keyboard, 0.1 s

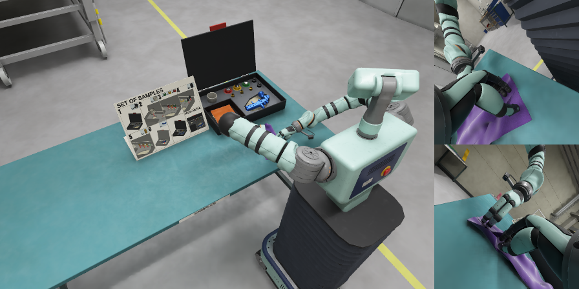R 309 1165 1040, -49 85 -19, -80 -52 -31, 2, tips 13 33 104, 18 48 106, 3 48 105. L 282 1166 972, 0 100 0, -93 0 -38, 28, tips 13 -19 105, 18 -60 105, 3 -60 105. Base. Camera 1180, 0 75 66, 100 0 0

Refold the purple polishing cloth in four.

R> z9 thumb 0 -1 0 L> j1
